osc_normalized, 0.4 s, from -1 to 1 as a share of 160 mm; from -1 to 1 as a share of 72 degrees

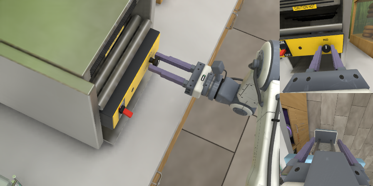R 542 15 1154, 0 0 -100, 0 -100 0, 80. L 640 539 1028, 0 100 0, 100 0 0, 29. Camera 112 362 1948, 42 17 -89, 43 -90 3

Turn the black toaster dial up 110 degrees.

[0.000, 0.000, 0.000, 0.000, 0.000, 0.000, -1.00, -0.001, 0.002, 0.003, 0.003, 0.006, -0.002, -0.11]
